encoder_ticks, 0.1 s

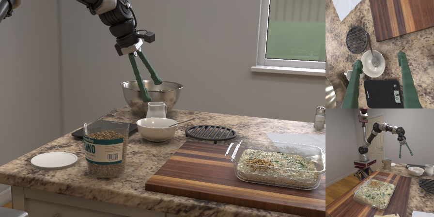R joints -6 37 -22 75 -5 47 -94, 714 -162 190, 31 -34 -89, -95 -2 -32, 96. Torso joints 206. Camera -476 -583 415, 93 30 -22, 31 -95 3
1984,2472,1800,2902,1996,2583,973,96,206

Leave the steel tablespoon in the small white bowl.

done
